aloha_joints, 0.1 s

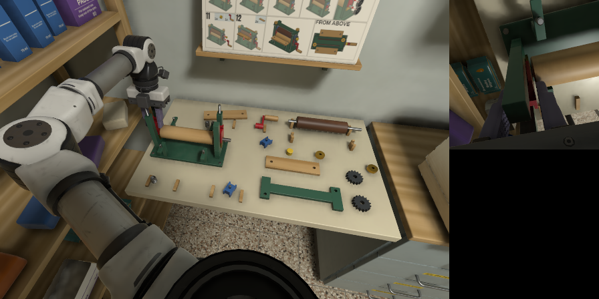R joints -69 99 96 73 79 97 -3, 723 333 116, -18 0 -98, 0 -100 0, 31. Torso joints 677. Base. Head 10 50. Camera 246 14 605, 64 12 -76, 18 -98 0
[-1.201, 1.724, 1.675, 1.273, 1.382, 1.696, -0.059, 0.28, 0.677, 0.000, 0.000, 0.000, 0.183, 0.868]

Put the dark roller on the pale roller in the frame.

[-1.201, 1.724, 1.675, 1.273, 1.382, 1.697, -0.059, 0.37, 0.677, 0.000, 0.000, 0.000, 0.181, 0.868]
